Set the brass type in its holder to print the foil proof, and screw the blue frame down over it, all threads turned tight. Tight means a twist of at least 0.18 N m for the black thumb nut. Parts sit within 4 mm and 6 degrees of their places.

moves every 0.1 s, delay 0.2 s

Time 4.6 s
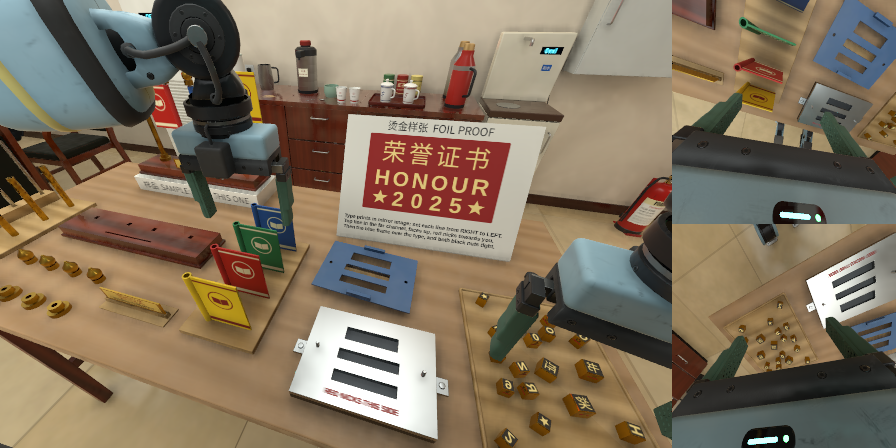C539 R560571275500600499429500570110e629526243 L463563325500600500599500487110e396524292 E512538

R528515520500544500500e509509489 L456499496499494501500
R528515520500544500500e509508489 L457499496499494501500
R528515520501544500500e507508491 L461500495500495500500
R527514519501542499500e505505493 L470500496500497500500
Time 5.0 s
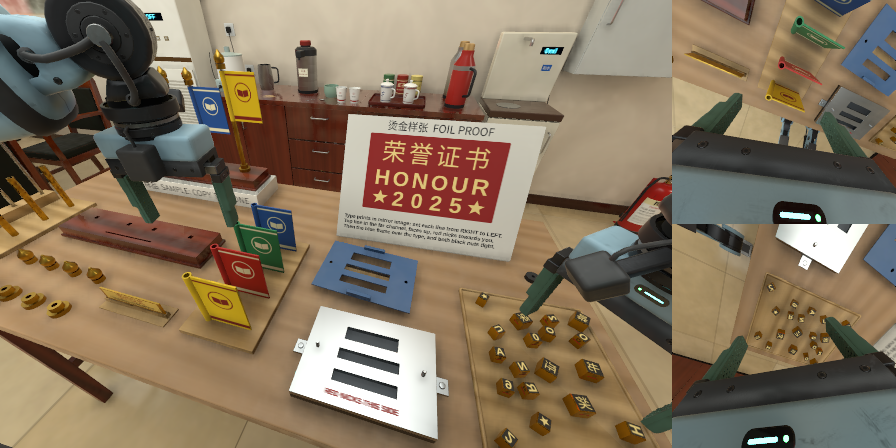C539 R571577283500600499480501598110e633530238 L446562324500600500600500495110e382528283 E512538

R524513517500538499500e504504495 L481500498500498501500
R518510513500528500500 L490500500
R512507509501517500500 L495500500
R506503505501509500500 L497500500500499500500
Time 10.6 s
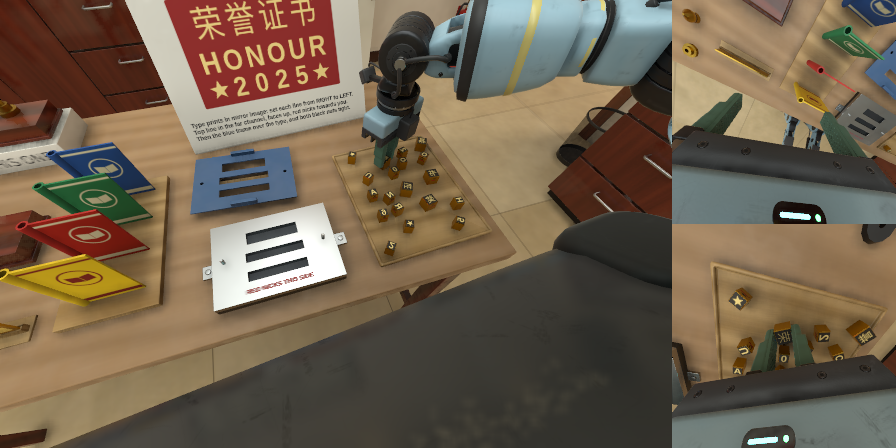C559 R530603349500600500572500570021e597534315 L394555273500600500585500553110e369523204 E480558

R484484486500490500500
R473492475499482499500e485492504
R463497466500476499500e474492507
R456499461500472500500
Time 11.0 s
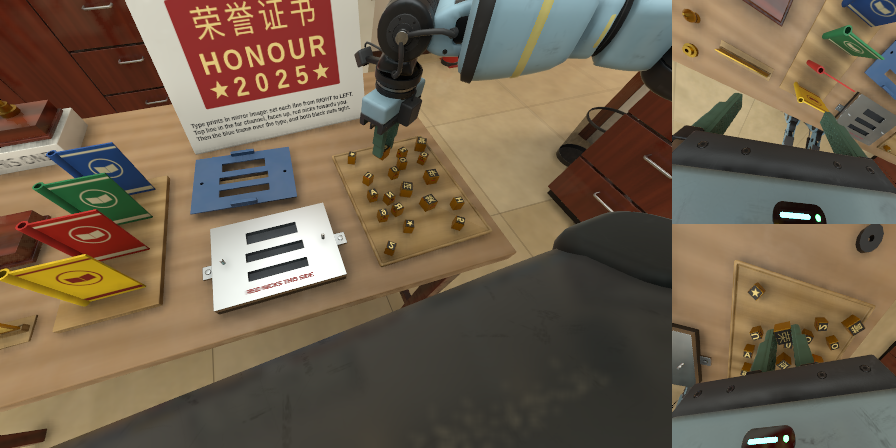C559 R524596345500600500563500578021e593531316 L394555273500600500585500553110e369523204 E480558

R454500459499471500500
R455500458499471500500
R455500458500470501500e458496504
R456500459500471501500
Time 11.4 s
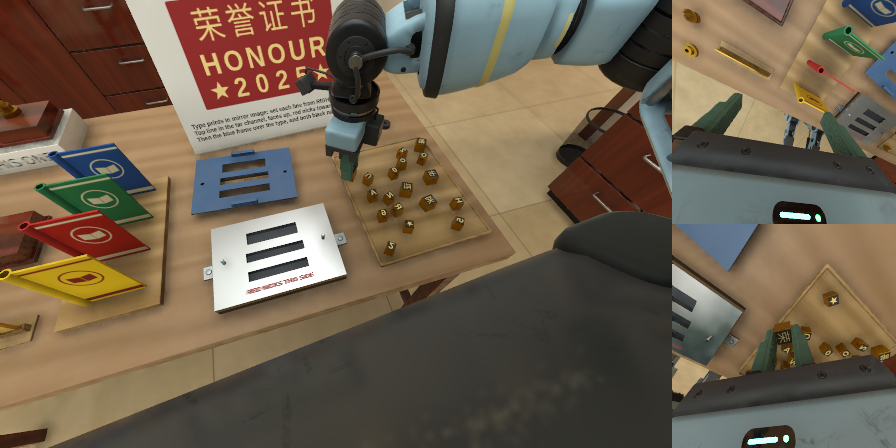C559 R506596328501600500525500597021e578530319 L394555273500600500585500553110e369523204 E480558

R461499465500475500500
R468500471500479500500
R479505480500486500500
R488508489499492500500
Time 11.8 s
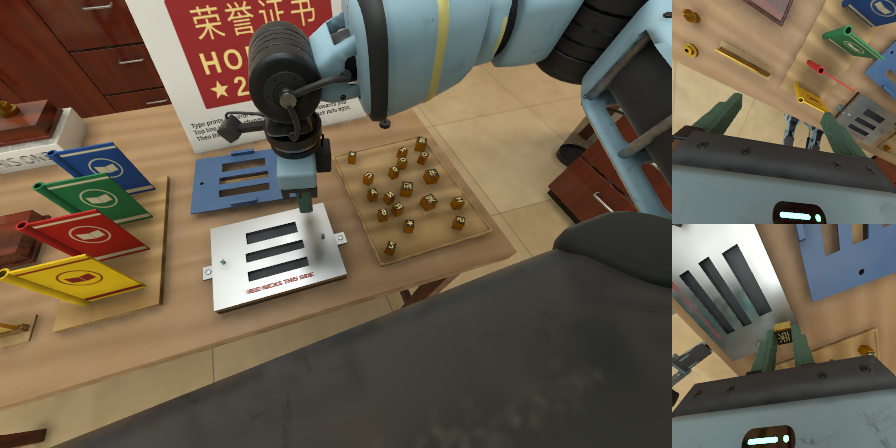C559 R487595311500600500484500599021e561529320 L394555273500600500585500553110e369523204 E480558

R494508495499496500500
R498507498
R500505500
R500503500
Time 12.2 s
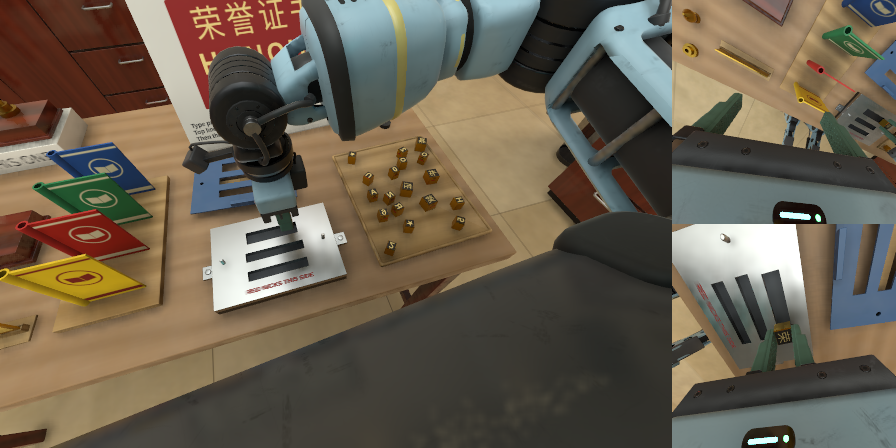C559 R482599306501600500473500596021e556531319 L394555273500600500585500553110e369523204 E480558

hold
hold
hold
hold
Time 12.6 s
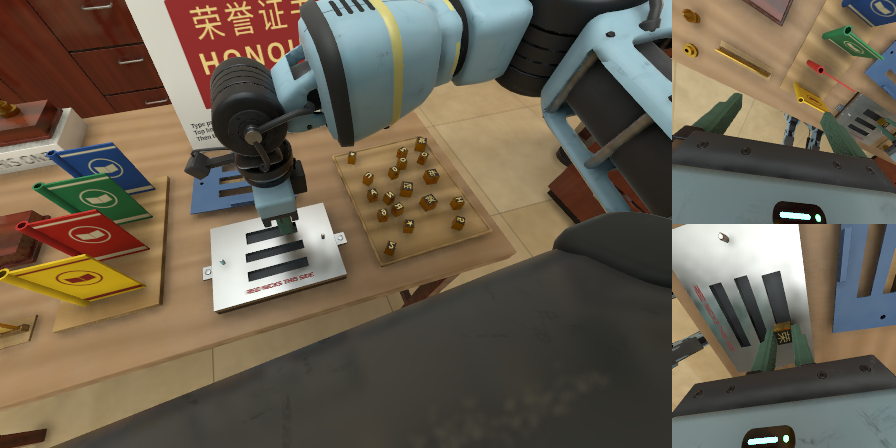C559 R482600306500600500473500596021e556532319 L394555273500600500585500553110e369523204 E480558

hold
R502503501
R504506502
R503508502
R501507500
R501506500
R501503500
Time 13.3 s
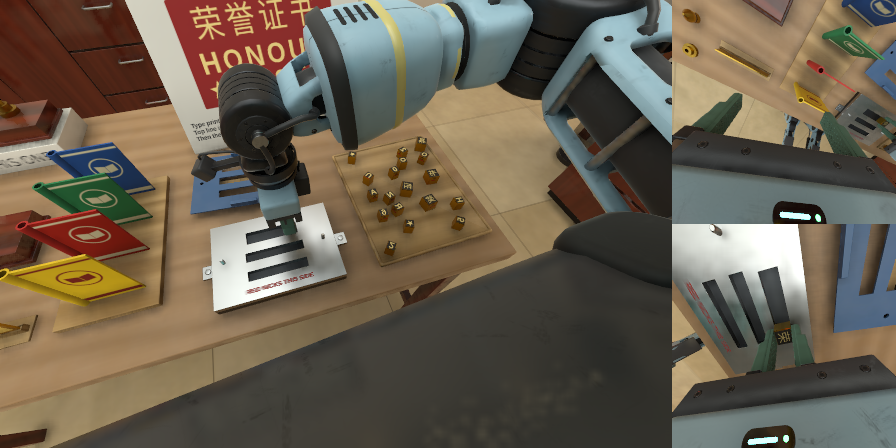C559 R483603307500600500473501596021e557534320 L394555273500600500585500553110e369523204 E480558

R501501500
R500501500
hold
hold
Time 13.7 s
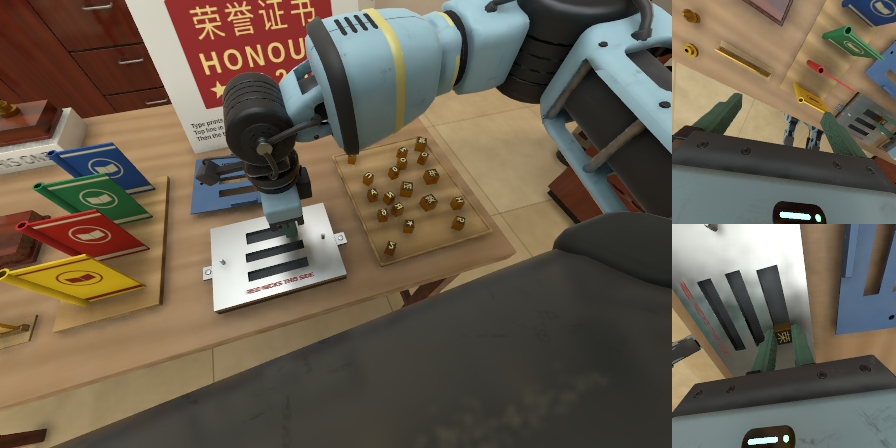C559 R484604307500600500473500596021e558534320 L394555273500600500585500553110e369523204 E480558

R500501500500500500510
R500501500500500500507
hold
hold
R500496500
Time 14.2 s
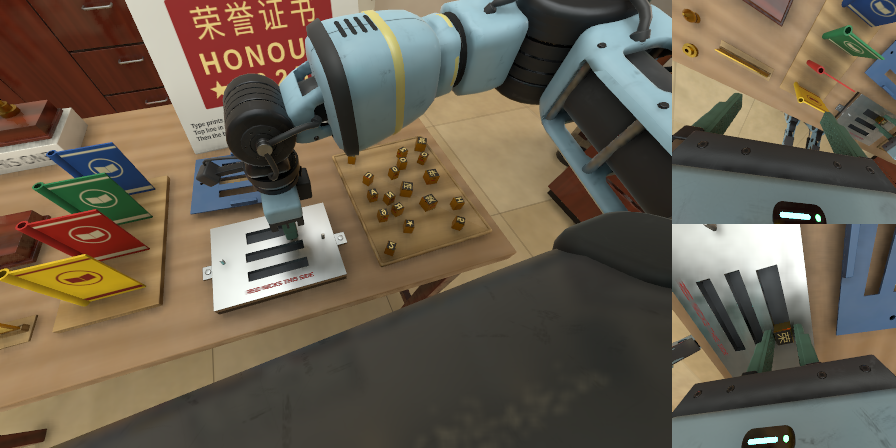C559 R484604307500600500473500596028e558534320 L394555273500600500585500553110e369523204 E480558

R500489500
R503485502500504500500
R507487505500510500500
R514492511500520500500
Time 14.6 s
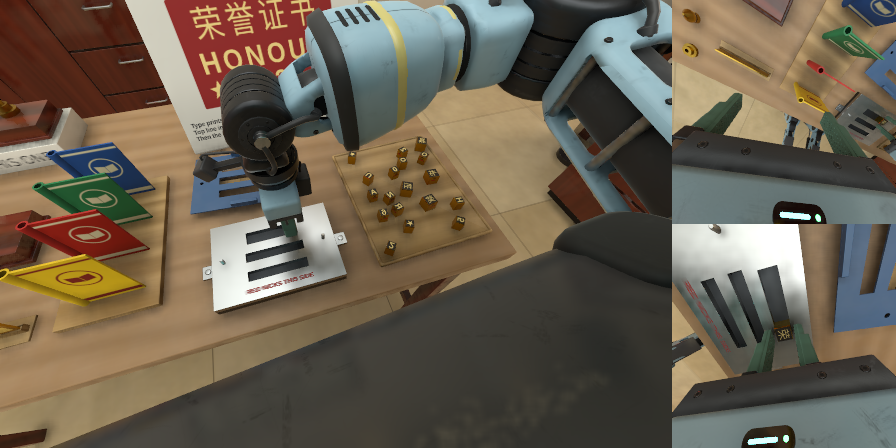C559 R484600307500600500475500597028e559532320 L394555273500600500585500553110e369523204 E480558

R521497518500532500500e522492500
R527500522500540500500
R528499523500543501500
R529500523500544500500
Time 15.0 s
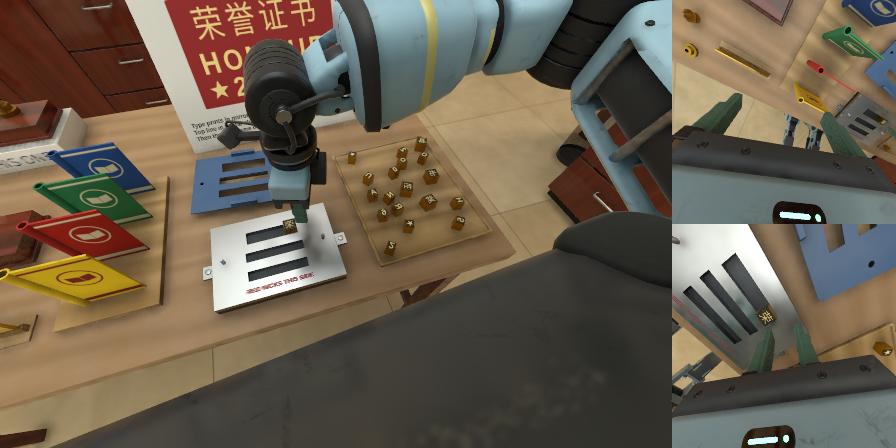C559 R493598314500600500520500598028e568530320 L394555273500600500585500553110e369523204 E480558

R529500523500544500500
R529500524500544500500
R529500524500544500500e526495495
R529500523500544500500
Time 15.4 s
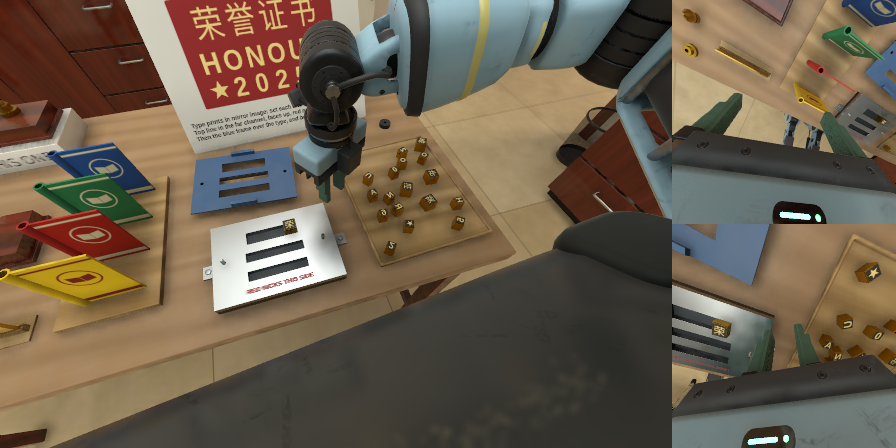C559 R505598325500600500577500564028e581530319 L394555273500600500585500553110e369523204 E480558

R528499523500543500500
R529500523500543500500
R529500524500544500500
R529500524500544500500
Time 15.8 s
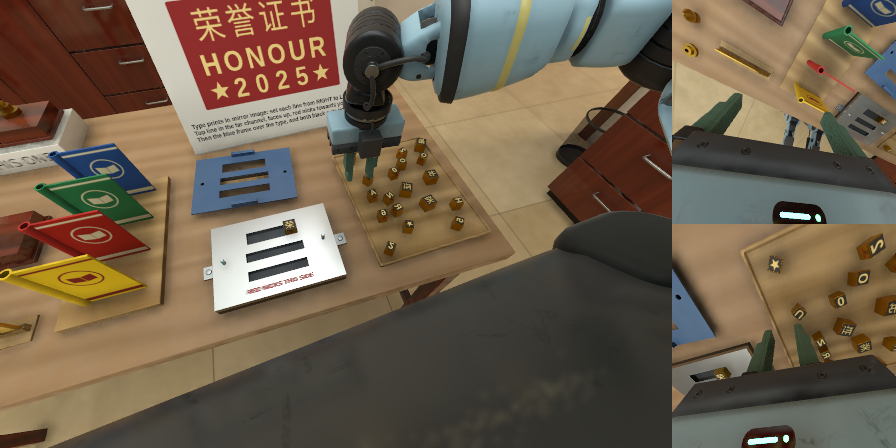C559 R520599336499600500600501494028e592530316 L394556273500600500585500553110e369523204 E480558

R529500523500544500500e518498493
R529500523500544500500e516497493
R528499523500544500500e514500494
R528499523500544500500e512501495
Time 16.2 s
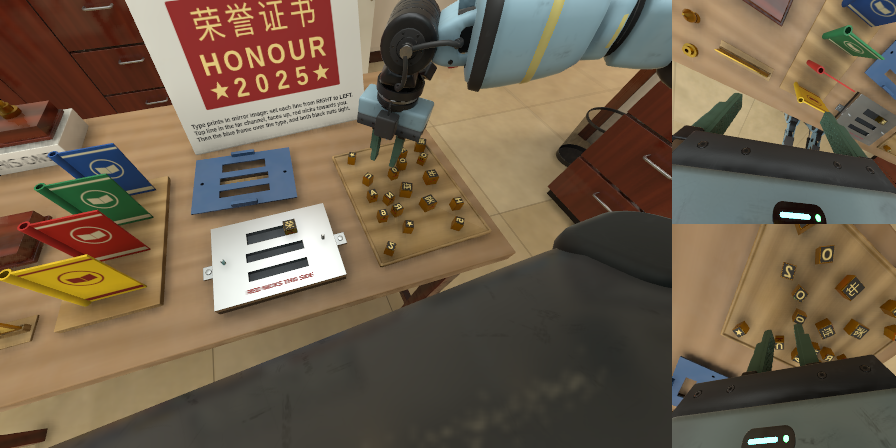C559 R531598345499600500579501439028e600530313 L394555273500600500585500553110e369523204 E480558

R529499524500544500500e511500495
R529500523500543500500
R528500522500543500500
R525500520500538500500
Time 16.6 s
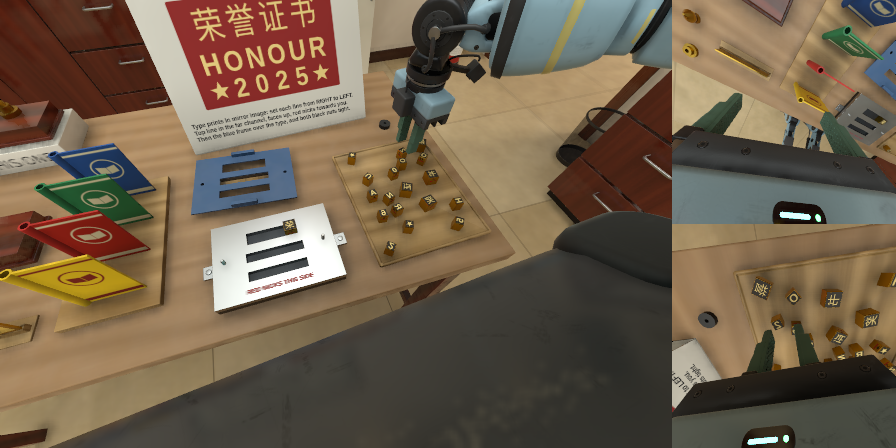C559 R545598357499600500516500401028e605530311 L394555273500600500585500553110e369523204 E480558

R519503516500529500500
R512505510501518499500
R505506505501508499500
R501505501500503500500
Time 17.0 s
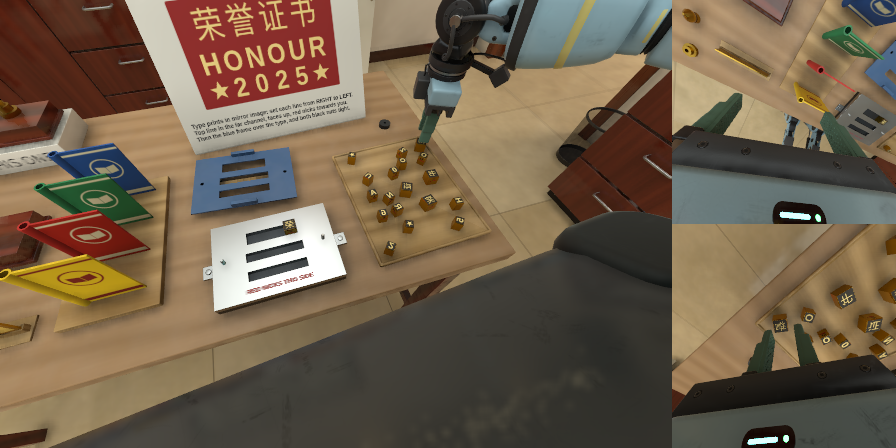C559 R553600363500600500478500403028e607532310 L394555273500600500585500553110e369523204 E480558

R500504500
hold
R500501500
hold
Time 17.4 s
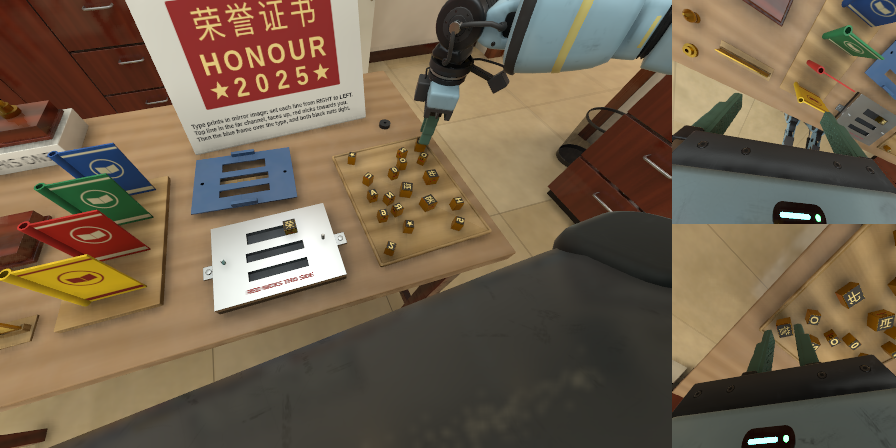C559 R553601363500600500476500403028e607532310 L394555273500600500585500553110e369523204 E480558

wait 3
R499505500
R499510500500501500500
R499511500
R499509500
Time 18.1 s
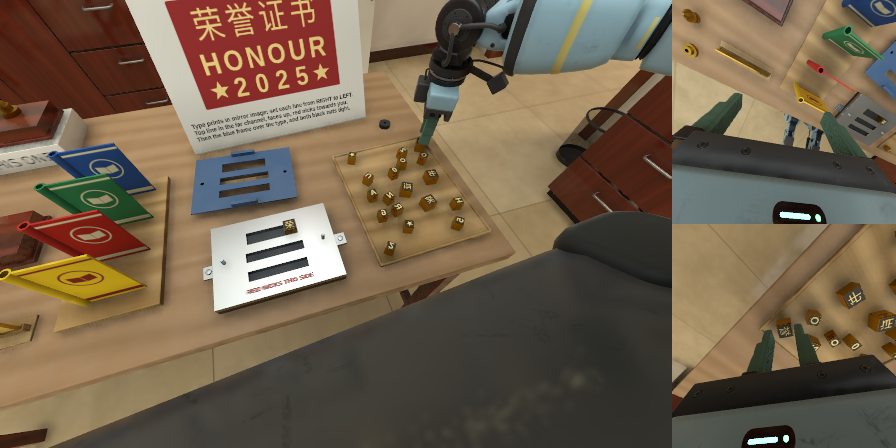C559 R552603363500600500476500403028e607533311 L394555273500600500585500553110e369523204 E480558

R500506500
R500503500500500500490
hold
hold
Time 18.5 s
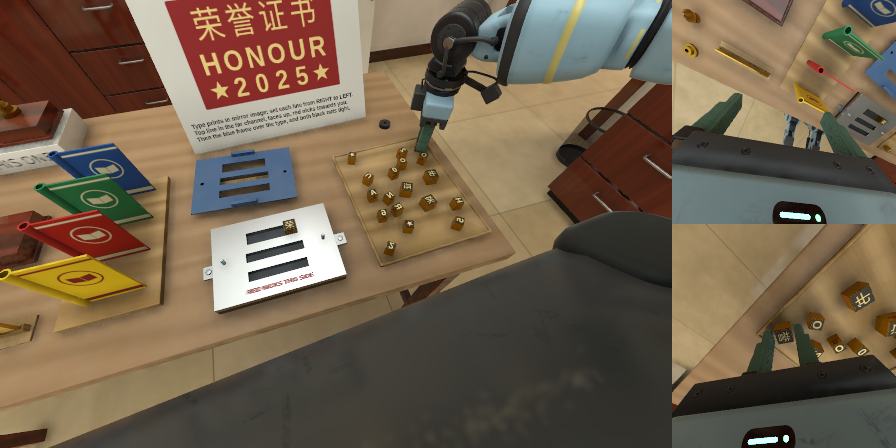C559 R552606363500600500475500403028e607534311 L394555273500600500585500553110e369523204 E480558

R500500500500500500495
R500499500
R500492500e500493499 Le500500500
R500483500
R498478498500498500500
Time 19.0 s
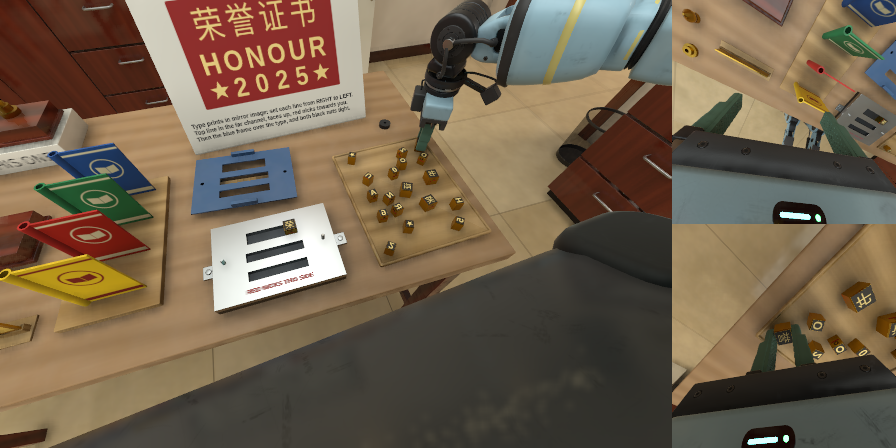C559 R552606363500600500475500403021e607533311 L394555273500600500585500553110e369523204 E480558

R495478496500493500500
R487484490500482500500
R479492484500470500500
R472497479500462499500
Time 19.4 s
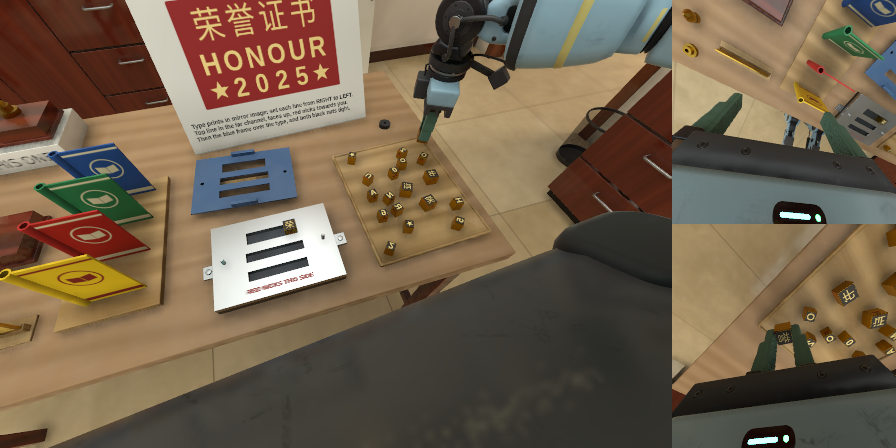C559 R551597361500600500484500401021e607530310 L394555273500600500585500553110e369523204 E480558

R469499477500458499500e488495505
R469500476500457500500
R469500476499457500500
R469500476499457500500
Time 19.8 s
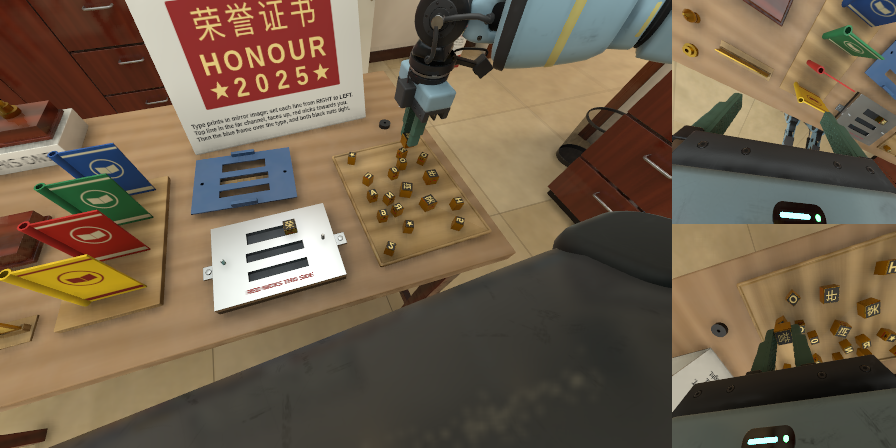C559 R538596352500600501542500409021e602529312 L394555273500600500585500553110e369523204 E480558

R469499476500456500500
R469500476500456500500e482497506
R469500476500457500500e480496506
R469500476500457500500e479498506
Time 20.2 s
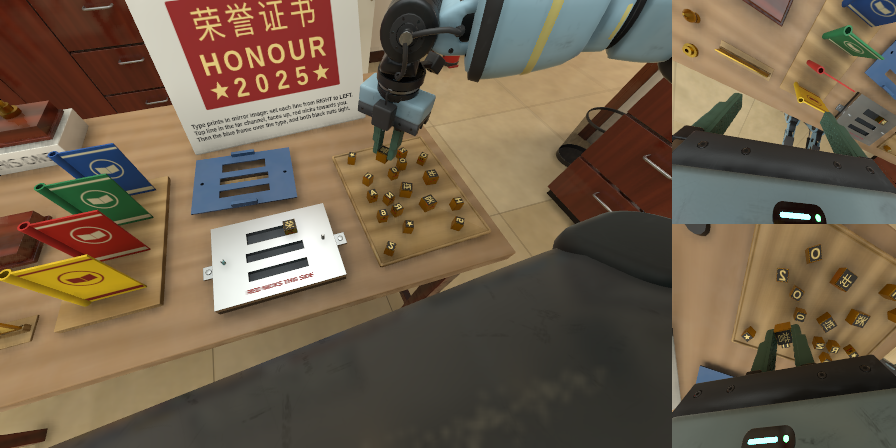C559 R525596341500600500589500455021e594529315 L394555273500600500585500553110e369523204 E480558

R469500476500456500500
R469500476500456500500
R469499476500457500500
R469500476500457500500
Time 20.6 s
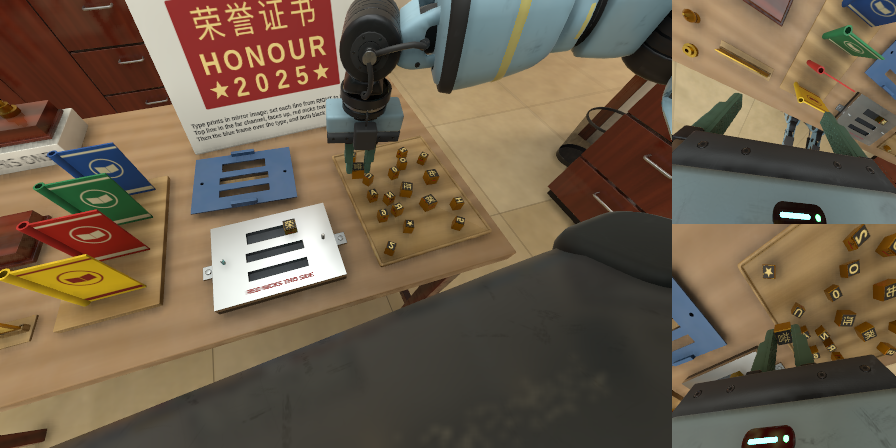C559 R511595331500600500598500520021e584528318 L394555273500600500585500553110e369523204 E480558

R469500476500456500500e472498503
R469500476500456500500
R469499476500457500500
R469500476500457500500
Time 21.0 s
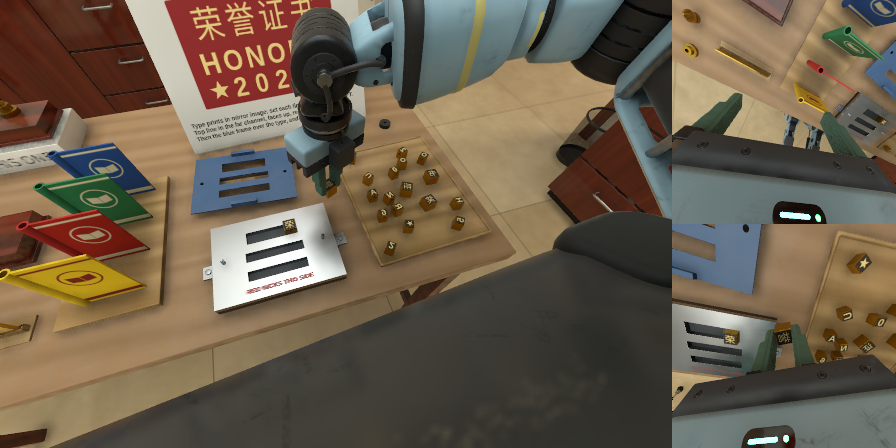C559 R497596320500600500564500577021e571528320 L394555273500600500585500553110e369523204 E480558

R470500477500457500500
R473500479500461500500
R477500482500467500500
R484505487500477500500
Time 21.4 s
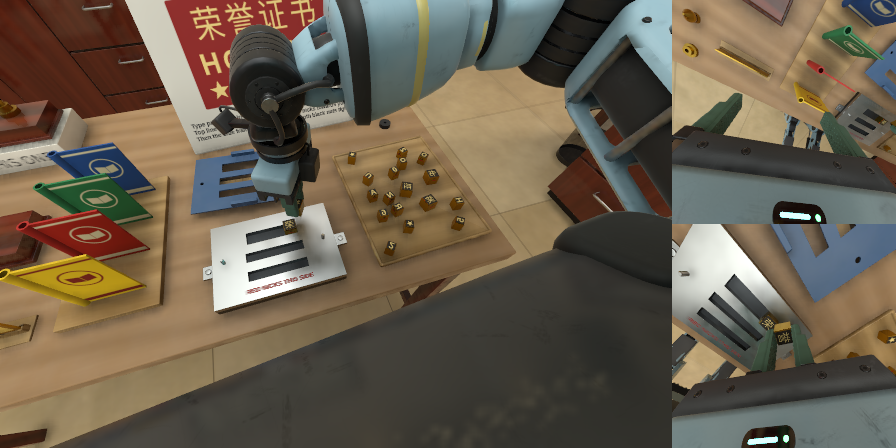C559 R482596309500600500497500600021e558530319 L394555273500600500585500553110e369523204 E480558

R491510493500487500500e489502499
R496510497500494500500
R499508499
R500505500
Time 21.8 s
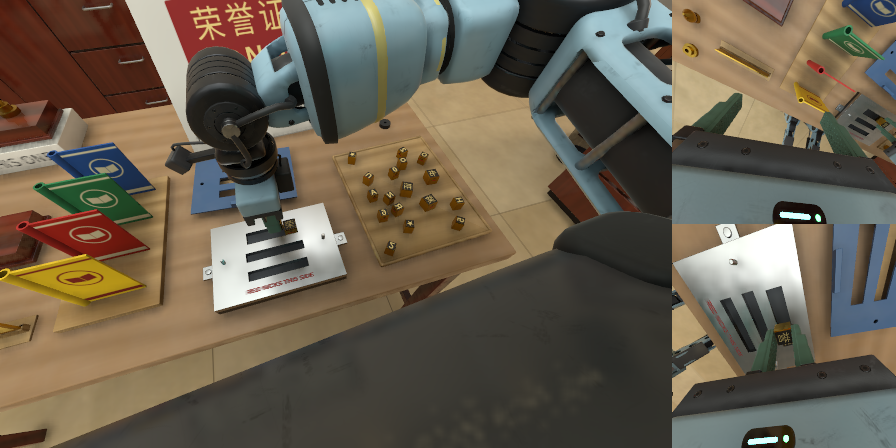C559 R478598305500600500474500596021e552531319 L394555273500600500585500553110e369523204 E480558

R500503500
hold
R500501500
hold
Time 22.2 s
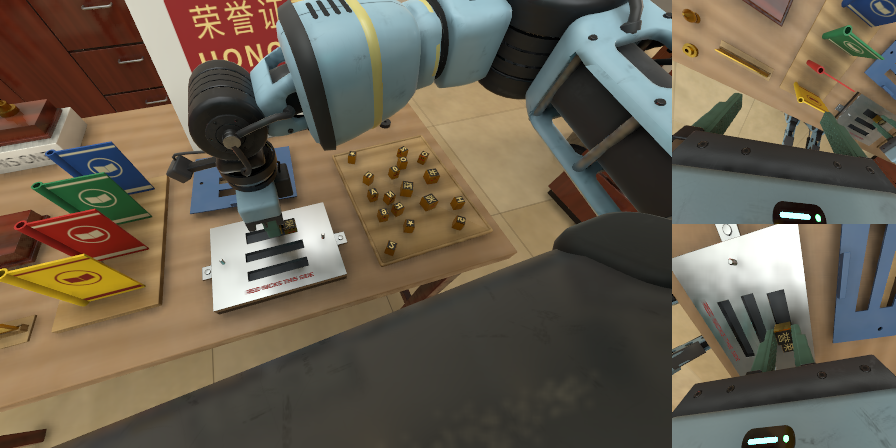C559 R477600305500600500473500596021e552532319 L394554273500600500585500553110e369523204 E480558

hold
hold
R502502501
R504504502
R503506501
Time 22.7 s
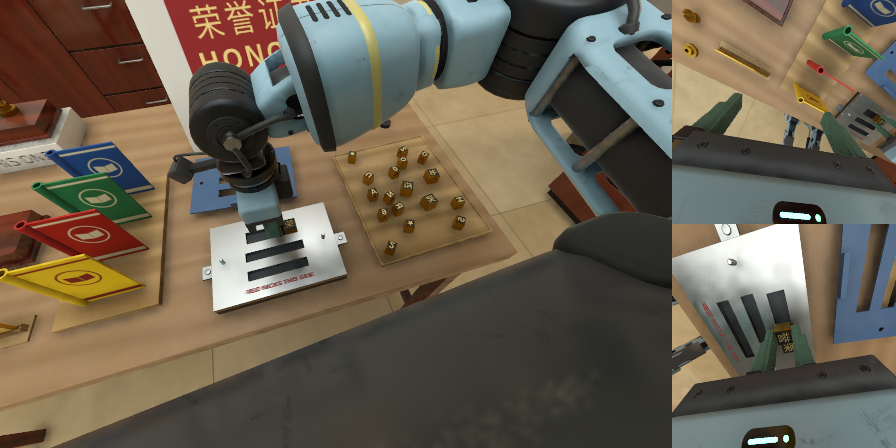C559 R477600305500600500473500596021e552532319 L394554273500600500585500553110e369523204 E480558

R501507500
R501506500
R501504501
hold
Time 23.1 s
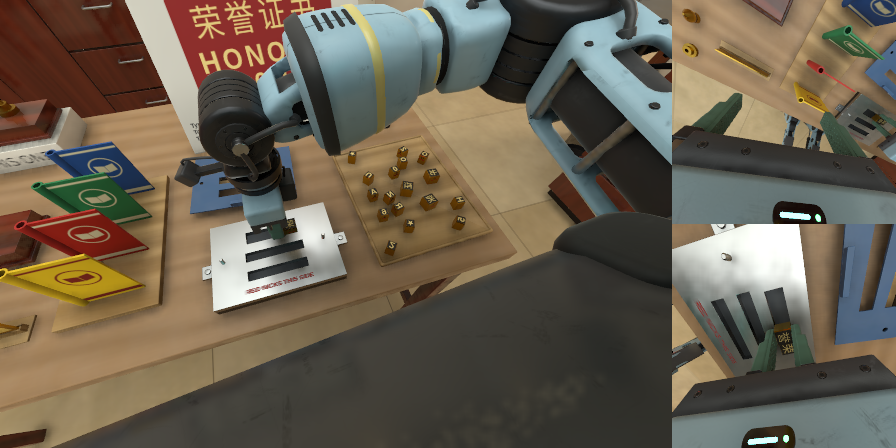C559 R478603305500600500473500596021e552534319 L394554273500600500585500553110e369523204 E480558

R501502500
hold
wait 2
R501502500500500500510
R501502500500500500507
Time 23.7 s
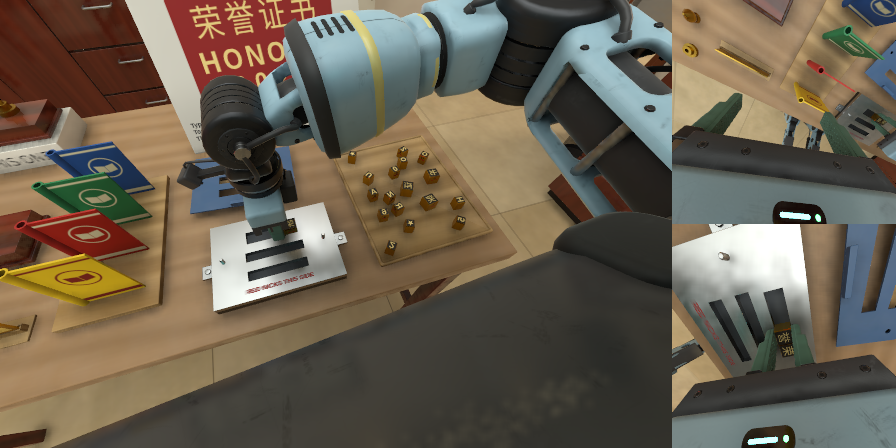C559 R478603305500600500473500596021e552534319 L394554273500600500585500553110e369523204 E480558

hold
hold
R499496500
R500489500
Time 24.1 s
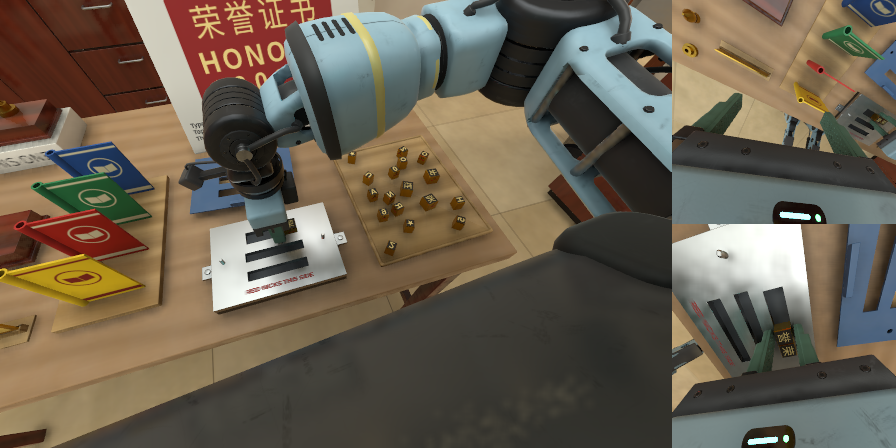C559 R479604305500600500473500596028e553534319 L394554273500600500585500553110e369523204 E480558

R502485501500498500500
R507486503500496500500
R517490507500492500500
R530495512500485500500
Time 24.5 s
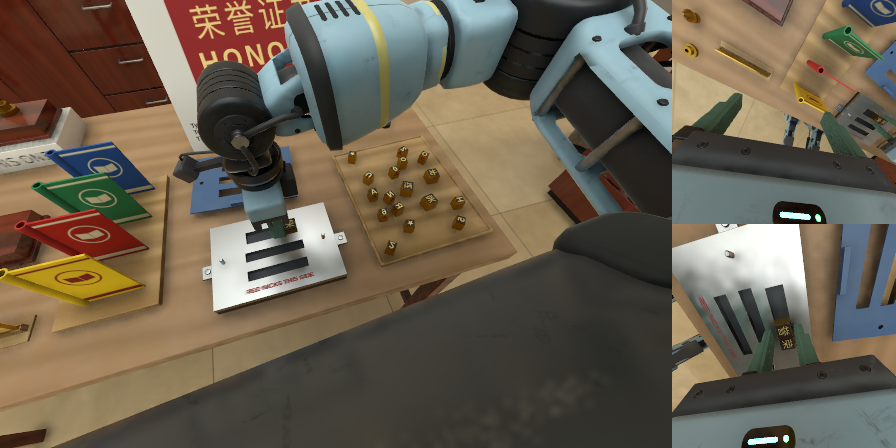C559 R480599306500600500470500595028e555532319 L394554273500600500585500553110e369523204 E480558

R542499517500478500500
R550500521500474499500e550499500
R554500522500472499500
R554500522500472500500
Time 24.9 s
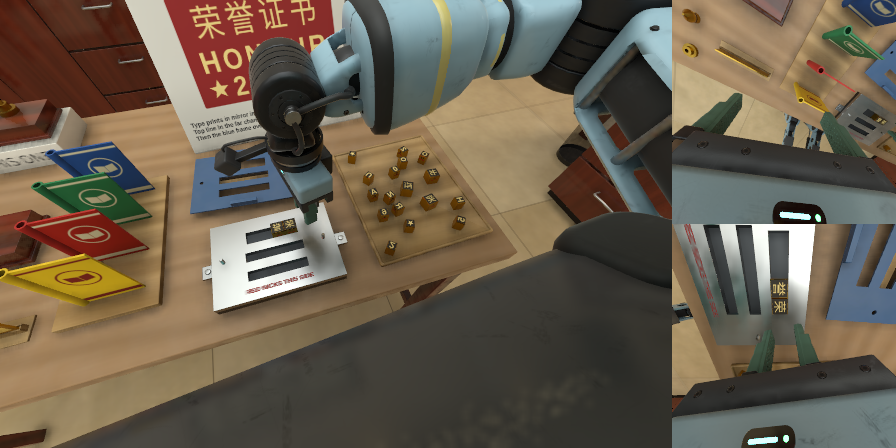C559 R497598313500600500443500582028e573532320 L394555273500600500585500553110e369523204 E480558

R555501521500472499500
R555500522500471499500
R552500521500472499500e547502483
R547500519500475499500e540501482
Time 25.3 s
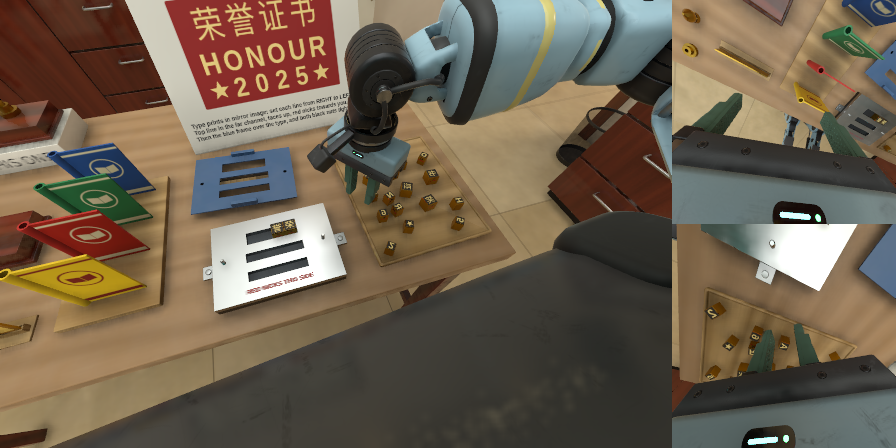C559 R521598323499600500414499550028e597535315 L394555273500600500585500553110e369523204 E480558

R537501515500480499500e532503484
R525504510500487499500e519503490
R514505506500493499500
R506505503500497500500
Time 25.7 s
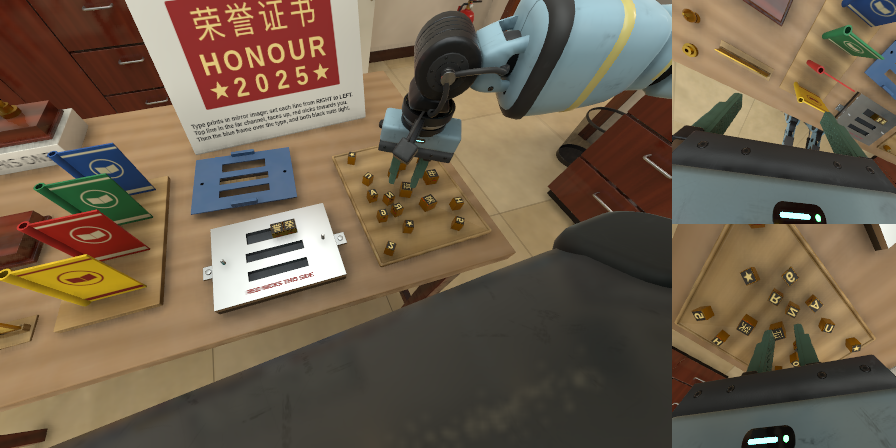C559 R538599329500600500403500522028e611536308 L394555273500600500585500553110e369523204 E480558

R502505501500499500500
R500503500
R499501500
R499501500
